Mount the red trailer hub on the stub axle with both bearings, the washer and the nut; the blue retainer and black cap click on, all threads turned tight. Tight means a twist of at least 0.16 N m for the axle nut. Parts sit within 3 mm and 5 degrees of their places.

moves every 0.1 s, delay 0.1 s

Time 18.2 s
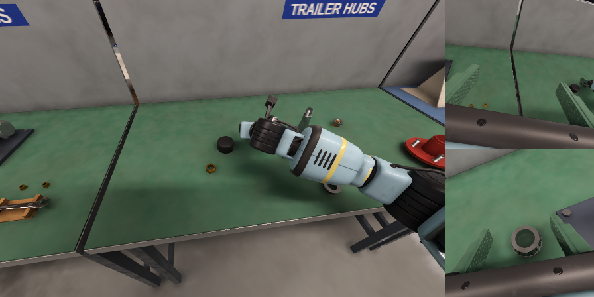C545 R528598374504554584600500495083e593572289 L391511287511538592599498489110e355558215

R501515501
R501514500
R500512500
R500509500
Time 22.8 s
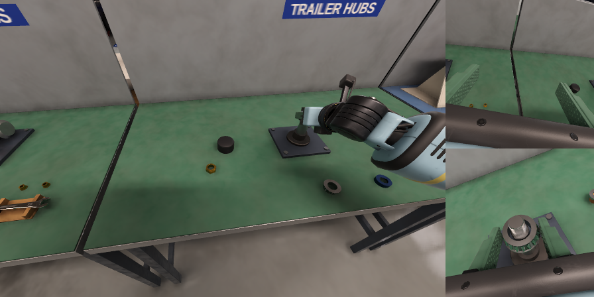C545 R568583368503555584600500497052e623563271 L391511287511538592599498489110e355558215

R500527500
R500520500
R500512501
R500506501
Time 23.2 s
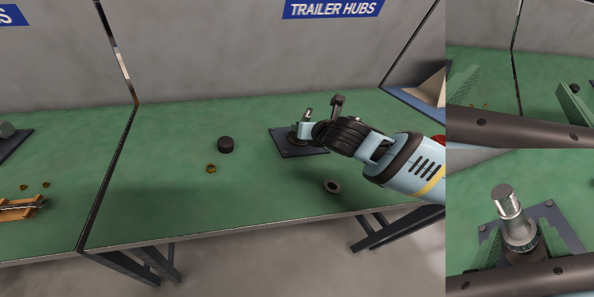C545 R568594368503555584600500497052e622568269 L391511287511538592599498489110e355558215

hold
R500501501
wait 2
R500500501500500500516
hold
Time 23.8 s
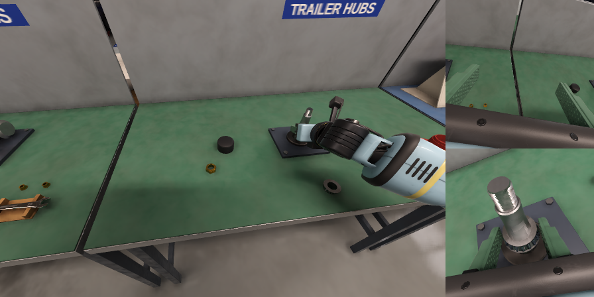C545 R568595368503555584600500497052e622569269 L391511287511538592599498489110e355558215

hold
hold
hold
hold
R499498495
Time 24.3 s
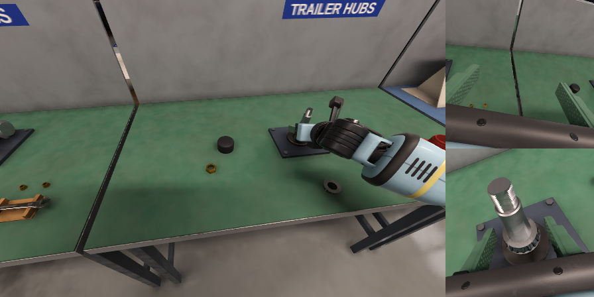C545 R568595368503555584600500497068e622569269 L391511287511538592599498489110e355558215

R499495488
R500490479
R502486472500501500500
R514487475500503500500
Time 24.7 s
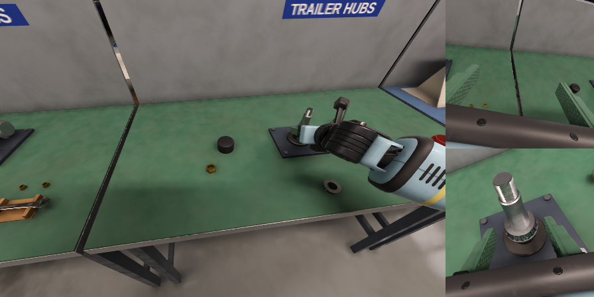C545 R568592362503555584600500497068e625568267 L391511287511538592599498489110e355558215

R529491483500505500500
R543493491500507500500e520487476
R552494496501509500500e519486475
R556495498501510500500e517485476
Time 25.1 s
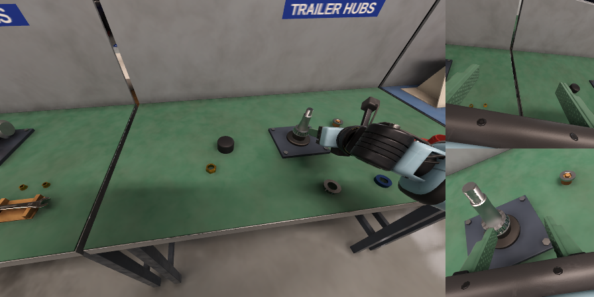C545 R582588355510554583599500488068e632564259 L391511287511538592599498489110e355558215

R556496498500510500500
R556495498500510500500
R556495498500510500500
R557495498500510500500
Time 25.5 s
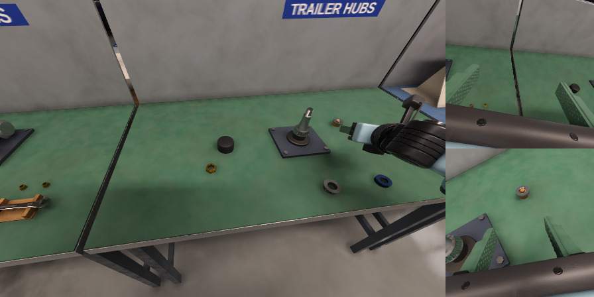C545 R606586354522554581596500474068e639558248 L391511287511538592599498489110e355558215

R556495498500510500503
R556495498500510500500
R555496497500510500500
R556497497501510499500
